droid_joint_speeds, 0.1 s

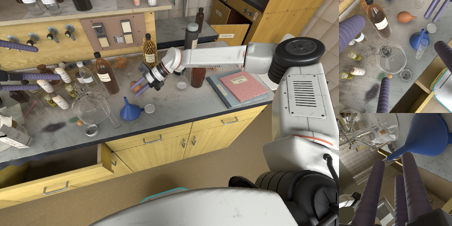R joints 101 40 67 95 142 47 -27, 621 20 140, -3 83 -56, 52 -46 -72, 33. L joints 140 86 67 125 89 69 -17, 556 270 359, 58 -51 -63, -63 -77 3, 116. Torso joints 780. Camera 125 -17 627, 55 -15 -82, -26 -97 0

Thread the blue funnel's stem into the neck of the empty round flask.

[-0.09, -0.15, 0.02, -0.06, 0.01, -0.13, 0.06, 0.72, 0.00, 0.00, 0.00, 0.00, 0.00, 0.00, 0.00, 0.00, 0.000]
